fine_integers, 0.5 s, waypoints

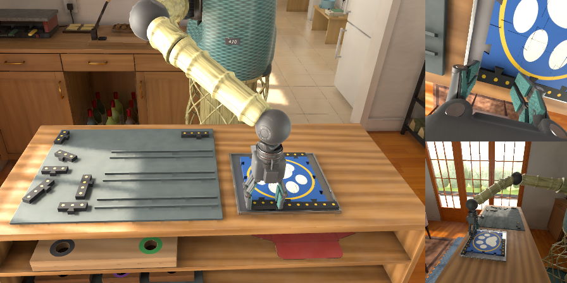R 884 89 38, 1 -1 -100, -9 100 -1, 74. Base. Camera 1680 -42 725, -85 -2 -53, -3 100 2
88359,8931,3815,-1372,31279,-94,7392,0,0,0

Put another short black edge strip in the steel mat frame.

88317,8907,4556,-1330,31261,-60,8157,4,0,4
